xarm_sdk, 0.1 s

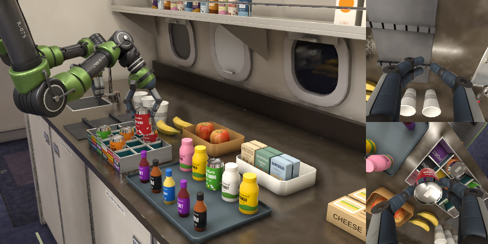R 534 -127 178, -1 0 -100, -63 77 0, 44, tips 0 -31 144, 12 31 147, -12 30 147. L 637 373 127, 0 0 -100, 16 99 0, 12, tips 0 15 145, 12 -14 147, -12 -14 146. Base. Camera -191 -1174 579, 62 72 -32, 76 -65 -1
right.set_servo_cartesian([534.1, -127.0, 177.9, 179.7, -0.3, -140.6])
right.set_gripper_position(300)
right.move_thumb(0.0, -30.6, 144.5)
right.move_index(11.5, 31.5, 146.7)
right.move_middle(-11.5, 30.4, 146.6)
left.set_servo_cartesian([636.6, 373.4, 127.1, 179.9, -0.1, 170.7])
left.set_gripper_position(80)
left.move_thumb(0.0, 15.2, 145.1)
left.move_index(11.5, -13.9, 146.5)
left.move_middle(-11.5, -13.7, 146.1)
base.move(0.0, 0.0, 0.0)

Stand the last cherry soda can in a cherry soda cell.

right.set_servo_cartesian([541.6, -52.7, 178.2, 179.1, 0.0, -139.1])
right.set_gripper_position(202)
right.move_thumb(0.0, -6.1, 136.3)
right.move_index(11.5, 9.4, 140.7)
right.move_middle(-11.5, 9.4, 140.6)
left.set_servo_cartesian([636.5, 373.6, 127.0, 179.9, -0.1, 170.7])
left.set_gripper_position(81)
left.move_thumb(0.0, 14.8, 145.1)
left.move_index(11.5, -14.0, 146.5)
left.move_middle(-11.5, -13.8, 146.1)
base.move(0.0, -0.1, 0.0)
